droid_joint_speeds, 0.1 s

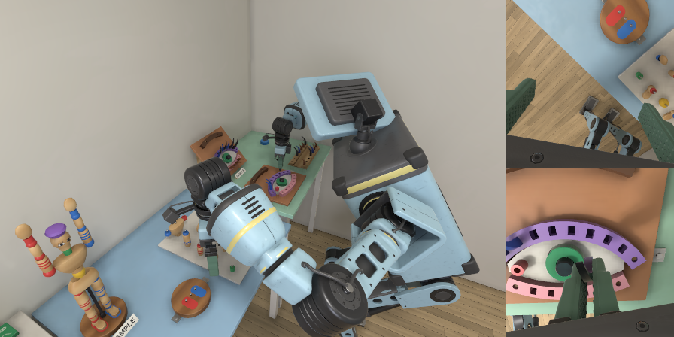R joints -20 125 57 121 104 -79 59, 451 -271 836, 0 -2 -100, 0 -100 2, 8. L joints 150 64 -86 91 -79 114 -130, 501 427 997, 1 0 -100, 34 -94 0, 110. Torso joints 263. Base. Camera 299 818 1492, 22 -82 -53, -97 -26 -1

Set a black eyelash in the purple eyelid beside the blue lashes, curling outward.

[-0.27, 0.69, 0.06, -0.39, 0.03, 0.27, 0.06, 1.00, 0.00, 0.00, 0.00, 0.00, 0.00, 0.00, 0.00, 0.00, 0.000, 0.000, 0.000, 0.00]
